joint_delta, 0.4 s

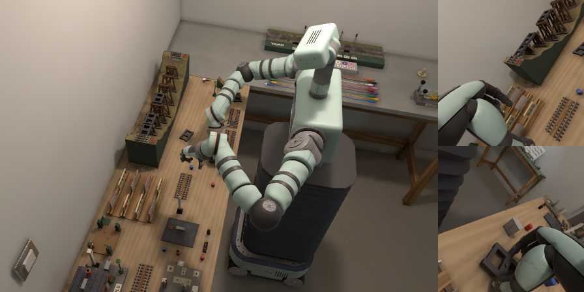R joints 59 29 -69 98 96 -64 -13, 362 48 17, 0 0 -100, -20 98 0, 22, tips 13 15 104, 13 62 105, 5 37 57. L joints 55 90 -42 131 93 -75 69, 428 262 231, 0 0 -100, -97 26 0, 39, tips 13 -4 104, 13 -74 105, 5 -36 62. Torso joints 294. Base. Camera 248 1134 1394, 6 -64 -76, -98 -18 7

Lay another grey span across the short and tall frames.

R555558536532457504704485t501516497i502484496m500500497 Lt500500500i500500500m500500500 B500500500
